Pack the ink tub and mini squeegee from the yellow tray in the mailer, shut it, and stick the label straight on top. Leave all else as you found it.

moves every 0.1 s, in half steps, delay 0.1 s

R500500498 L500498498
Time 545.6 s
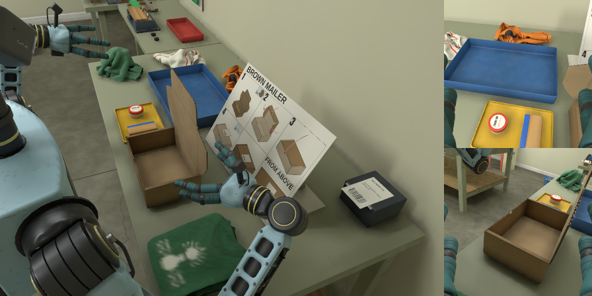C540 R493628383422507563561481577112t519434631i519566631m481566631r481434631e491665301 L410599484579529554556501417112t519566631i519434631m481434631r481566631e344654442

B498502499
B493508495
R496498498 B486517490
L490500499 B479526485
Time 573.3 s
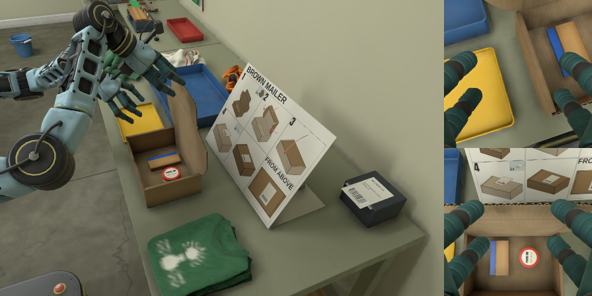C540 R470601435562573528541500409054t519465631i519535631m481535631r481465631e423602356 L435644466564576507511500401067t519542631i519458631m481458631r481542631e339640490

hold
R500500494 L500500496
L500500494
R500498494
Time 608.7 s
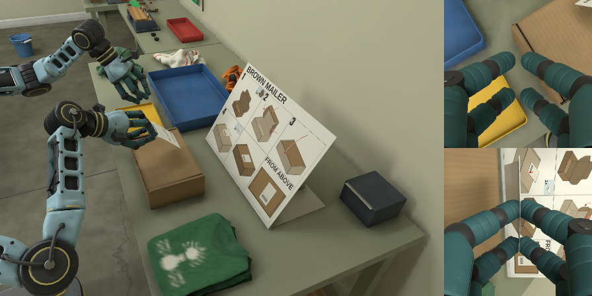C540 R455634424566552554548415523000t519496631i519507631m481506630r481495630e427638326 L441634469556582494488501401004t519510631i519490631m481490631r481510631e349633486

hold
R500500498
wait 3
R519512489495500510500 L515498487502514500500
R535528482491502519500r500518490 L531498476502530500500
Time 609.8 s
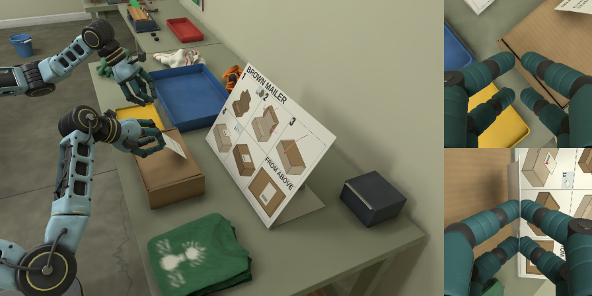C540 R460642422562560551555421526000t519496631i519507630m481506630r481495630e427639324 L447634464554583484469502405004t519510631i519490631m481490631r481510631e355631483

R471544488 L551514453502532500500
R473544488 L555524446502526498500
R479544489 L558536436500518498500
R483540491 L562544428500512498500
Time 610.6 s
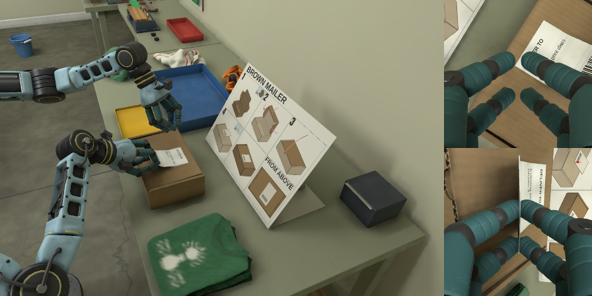C540 R455656419561560551556421526000t519496631i519507630m481506630r481495630e423645318 L468645443547583471445502417004t519510631i519490631m481490631r481510631e371628467

L520546443
L509542457
L502538474
L499532488
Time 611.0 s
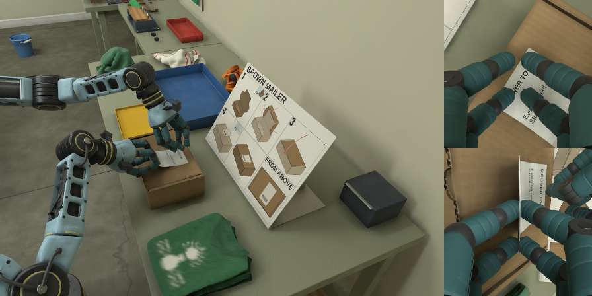C540 R455656419561560551556421526000t519496631i519507630m481506630r481495630e423645318 L473654433547583471445502417004t519510631i519490631m481490631r481510631e374630460

L498520496
L496514500
hold
Lr500502501
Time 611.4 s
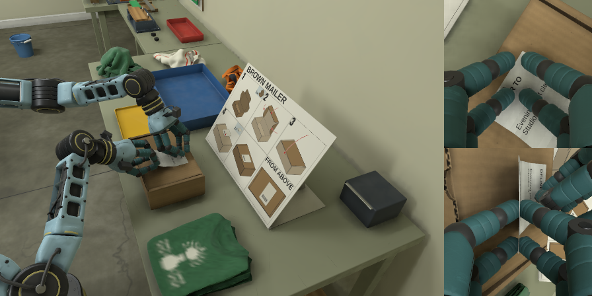C540 R455655419561560551556421526000t519496631i519507630m481506630r481495630e423645318 L473657431548583471445503416004t519510631i519490631m481489631r481509630e374631459

Lm500501500
Lr500503501
Rt500493500i500504500m500504500r500495500
Rt500495499r500496500
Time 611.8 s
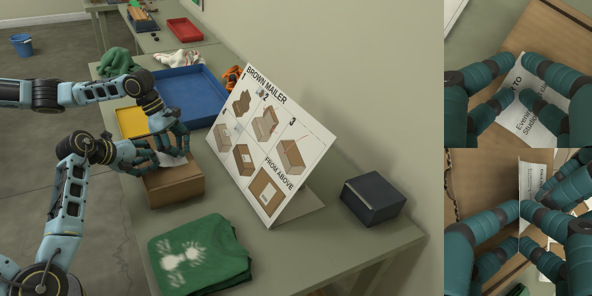C540 R455656419561560551556421526000t519496631i519507630m481506630r481495630e423645318 L473657431548583471445503416004t519510631i519490631m481489631r481509630e374631459

Rt500495499
Rt500494498i500504499m500504499r500496499 Lm500501500r500503502
Rt500493499i500504499m500505500r500495500 Lr500504502
Rt500493500i500504499m500505500r500495500 Lm500502500
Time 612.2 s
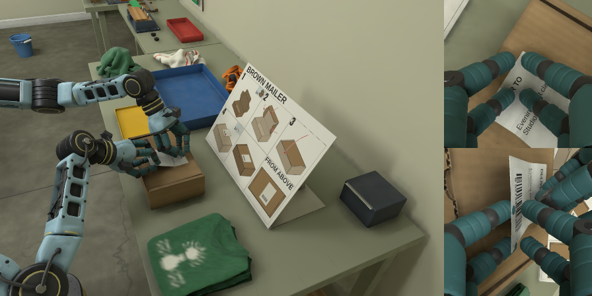C540 R455656419561560551556421526006t519489630i519511630m481510629r481490630e423645318 L473657431548583471445503416004t519510631i519490631m481490631r481509630e374631459

R496498498t500496502i500506500m500507501r500492502
hold
hold
Rt500508500i500507501m500507501r500503500 Lr500505502
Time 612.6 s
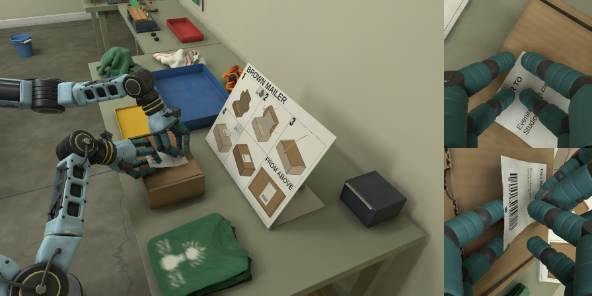C540 R455656419561560551556421526017t519483631i519516630m481516630r481483631e423645318 L473657431548583471445503416004t519510631i519490631m481490631r481509630e374631459

Rt500507501i500507501m500507501r500506500
Ri500507501m500507501 Lr500505503
Rt500507500i500506501m500506501r500506499
Rt500505499m500504500
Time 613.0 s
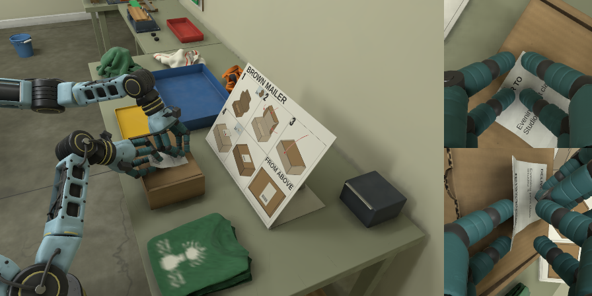C540 R455656419561560551556421526016t518490632i519523631m481523631r481487631e423645318 L473657431548583471445503416004t519510631i519490631m481490631r481509631e374631459

Rt500502498i500502500r500502498
Lr500506502
hold
R500500502
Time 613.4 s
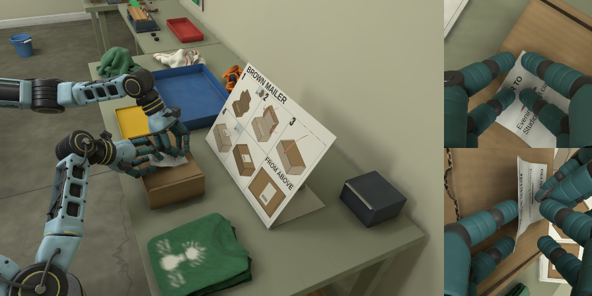C540 R455656419561560551556421526015t518494630i519525631m481526631r481490630e423645318 L473657431548583471445503416004t519510631i519490631m481490631r481509631e374631459

Lr500506502
hold
hold
R496500500 Lr500507502
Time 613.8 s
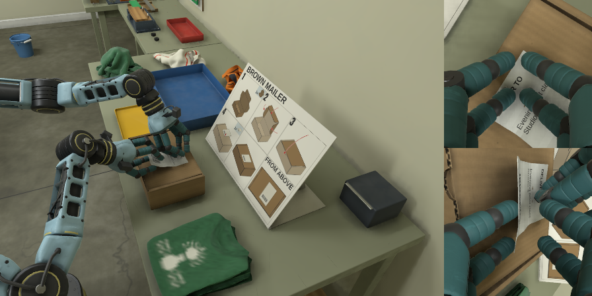C540 R455656419561560551556421526016t518493630i519525631m481526631r481490630e423645318 L473657431548583471445503416004t519510631i519490631m481490631r481509631e374631459

R494500498
R492500497
R490498497
R490498495 Lr500506503
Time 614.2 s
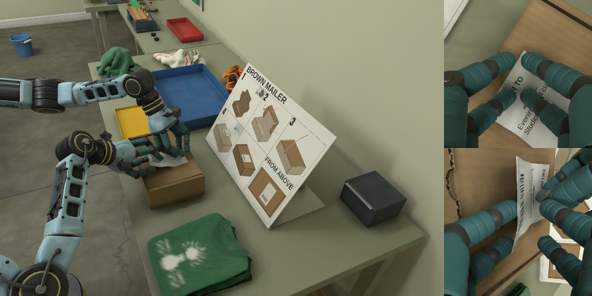C540 R454656419561560551556421526016t518493630i519525631m481526631r481489630e423646318 L473657432548583471445503416004t519510631i519490631m481491631r481510631e374631459

R490498495
R490498495t500495501r500494502 Lm500499500
R492498495t500496501r500492502 Lm500498500
R494500496t500494501i500501500r500495502
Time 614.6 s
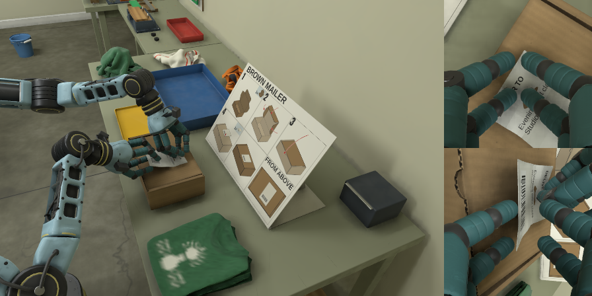C540 R453655418561560551556421526018t518491631i519525631m481526631r481487630e423646318 L473657431548583471445502416004t519510631i519490631m481491631r481510631e374631459

R494500498t500496500r500499500
R494502498t500496500m500501500 Lm500499501
R494500498e504496498
R494500496e504494498
